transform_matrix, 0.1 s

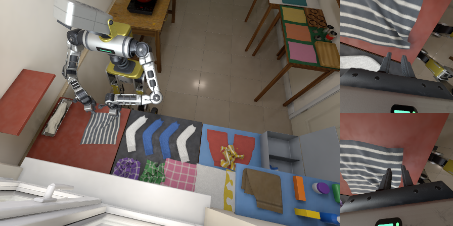R 369 -119 846, 7 2 -100, -90 -44 -7, 26. L 355 72 869, 2 -3 -100, -98 -20 -1, 28. Base. Camera 781 557 1980, -43 -9 -90, -24 97 2
right matrix: 0.439 -0.896 0.066 0.369 -0.898 -0.439 0.020 -0.119 0.011 -0.068 -0.998 0.846; gripper: 0.026
left matrix: 0.199 -0.980 0.018 0.355 -0.979 -0.200 -0.032 0.072 0.035 -0.011 -0.999 0.869; gripper: 0.028
base: 0.000 0.000 0.000

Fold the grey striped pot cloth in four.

right matrix: 0.310 -0.950 0.033 0.375 -0.951 -0.310 0.007 -0.137 0.004 -0.034 -0.999 0.838
left matrix: 0.191 -0.982 0.015 0.342 -0.981 -0.191 -0.015 0.059 0.018 -0.012 -1.000 0.849
